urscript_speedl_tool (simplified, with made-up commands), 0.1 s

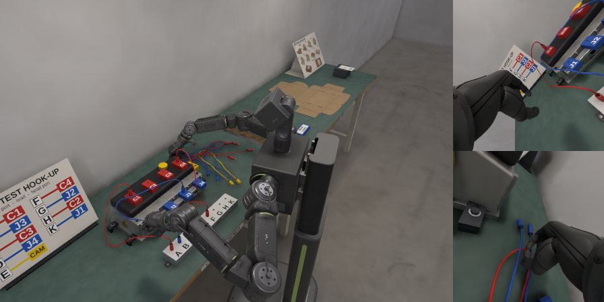R -268 1113 1479, 0 100 0, -91 0 -41, 0, tips 14 32 91, 16 44 92, 5 38 53, -8 35 48, -18 35 43. L -245 901 790, -32 95 0, 75 26 -61, 14, tips 12 -21 104, 13 -59 105, 5 -36 62, -8 -34 56, -18 -33 50. Base. Camera 1137, 0 58 82, 100 -1 0

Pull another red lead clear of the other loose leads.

right: speedl(in_tool([-0.002, -0.001, -0.035, 0.00, 0.00, 0.00]), a=5)
right: rq_move(255)
right: set_thumb([0.000, 0.000, 0.000])
right: set_index([0.000, 0.000, 0.000])
right: set_middle([0.000, 0.000, 0.000])
right: set_ring([0.000, 0.000, 0.000])
right: set_little([0.000, 0.000, 0.000])
left: speedl(in_tool([0.000, 0.000, 0.000, 0.00, 0.00, 0.00]), a=5)
left: rq_move(209)
left: set_thumb([0.000, 0.000, 0.000])
left: set_index([0.000, 0.000, 0.000])
left: set_middle([0.000, 0.000, 0.000])
left: set_ring([0.000, 0.000, 0.000])
left: set_little([0.000, 0.000, 0.000])
set_base([0.000, 0.000, 0.00])
